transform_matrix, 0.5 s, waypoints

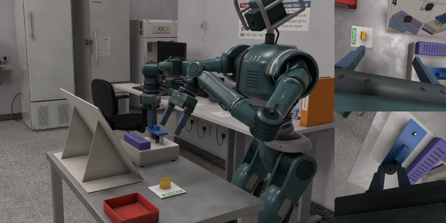R 511 -17 132, 0 0 -100, 47 88 0, 26. L 496 204 175, 47 6 -88, 14 -99 1, 110. Base. Camera 820 1393 503, -25 -94 -22, -97 25 1
right matrix: -0.885 0.466 0.005 0.511 0.466 0.885 0.000 -0.017 -0.005 0.002 -1.000 0.132; gripper: 0.026
left matrix: 0.870 0.145 0.472 0.496 0.132 -0.989 0.060 0.204 0.475 0.010 -0.880 0.175; gripper: 0.110
base: 0.000 0.000 0.000

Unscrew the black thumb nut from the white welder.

right matrix: -0.308 0.951 0.001 0.512 0.951 0.308 -0.005 -0.018 -0.005 -0.001 -1.000 0.131; gripper: 0.041
left matrix: 0.870 0.145 0.471 0.497 0.132 -0.989 0.060 0.204 0.475 0.010 -0.880 0.175
